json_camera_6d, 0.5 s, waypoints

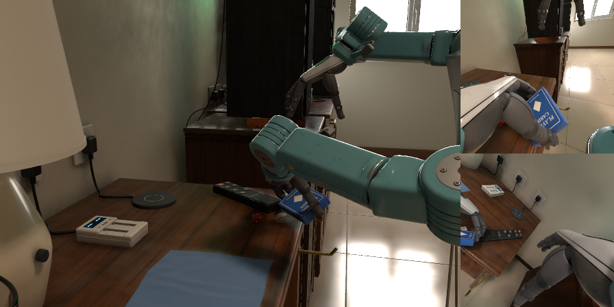R 200 -94 1029, 1 97 23, -97 -5 25, 96, tips 15 -12 123, 21 106 124, 4 106 125. L 143 96 876, 52 74 43, 43 21 -88, 87, tips 15 4 124, 21 -97 125, 4 -98 125. Camera 336, -1 -97 -23
{"right": {"position": [0.200, -0.094, 1.029], "rotation": [-0.258, 0.225, -0.940, -0.966, -0.054, 0.252], "gripper": 0.096, "thumb": [0.015, -0.012, 0.123], "index": [0.021, 0.106, 0.124], "middle": [0.004, 0.106, 0.125]}, "left": {"position": [0.143, 0.096, 0.876], "rotation": [0.737, -0.643, 0.208, 0.427, 0.205, -0.880], "gripper": 0.087, "thumb": [0.015, 0.004, 0.124], "index": [0.021, -0.097, 0.125], "middle": [0.004, -0.098, 0.125]}}

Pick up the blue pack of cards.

{"right": {"position": [0.200, -0.094, 1.029], "rotation": [-0.258, 0.225, -0.940, -0.966, -0.054, 0.252], "gripper": 0.096, "thumb": [0.015, -0.012, 0.123], "index": [0.021, 0.106, 0.124], "middle": [0.004, 0.106, 0.125]}, "left": {"position": [0.069, 0.105, 0.838], "rotation": [0.715, -0.651, 0.253, 0.481, 0.195, -0.855], "gripper": 0.072, "thumb": [0.016, -0.019, 0.126], "index": [0.021, -0.081, 0.127], "middle": [0.004, -0.090, 0.125]}}
